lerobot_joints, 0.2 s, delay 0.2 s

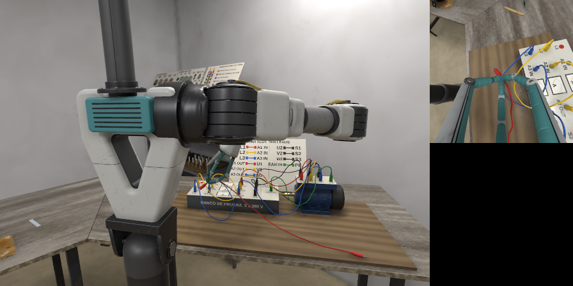R joints 80 48 -87 118 97 -59 105, 498 -13 1089, -5 55 -84, 76 -52 -39, 0, tips 0 -2 200, 4 4 201, -5 3 201. Torso joints 523. Base. Camera -462 -307 1461, 94 26 -21, 26 -97 -3
{"j1.pos": 79.7, "j2.pos": 48.0, "j3.pos": -87.3, "j4.pos": 118.0, "j5.pos": 97.3, "j6.pos": -59.3, "j7.pos": 104.6, "grip.pos": 0, "thumb_x.pos": 0.0, "thumb_y.pos": -2.0, "thumb_z.pos": 199.7, "index_x.pos": 4.2, "index_y.pos": 3.7, "index_z.pos": 200.8, "middle_x.pos": -5.1, "middle_y.pos": 3.3, "middle_z.pos": 200.6, "t1.pos": 523.5, "forward.pos": 0.0, "left.pos": 0.0, "turn_left.pos": 0.0}

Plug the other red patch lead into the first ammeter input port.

{"j1.pos": 85.0, "j2.pos": 41.9, "j3.pos": -88.3, "j4.pos": 111.3, "j5.pos": 93.8, "j6.pos": -64.6, "j7.pos": 88.5, "grip.pos": 35, "thumb_x.pos": 0.0, "thumb_y.pos": 29.3, "thumb_z.pos": 183.7, "index_x.pos": -35.1, "index_y.pos": -20.4, "index_z.pos": 175.9, "middle_x.pos": 34.4, "middle_y.pos": -20.3, "middle_z.pos": 176.1, "t1.pos": 523.4, "forward.pos": 0.0, "left.pos": 0.1, "turn_left.pos": 0.0}
